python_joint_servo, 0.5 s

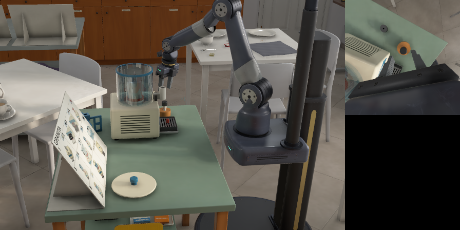R joints 42 31 91 -1 49 6, 406 -317 145, 12 -12 -99, -74 -67 0, 50. Torso joints 422. Base. Camera 622 1689 951, -11 -90 -43, -99 12 1
arm.servo_j([0.737, 0.535, 1.582, -0.016, 0.855, 0.107])
arm.gripper.move(0.050)
torso.move(0.422)
base.move(0.000, 0.000, 0.000)

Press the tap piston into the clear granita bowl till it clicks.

arm.servo_j([0.736, 0.594, 1.617, -0.027, 0.756, 0.118])
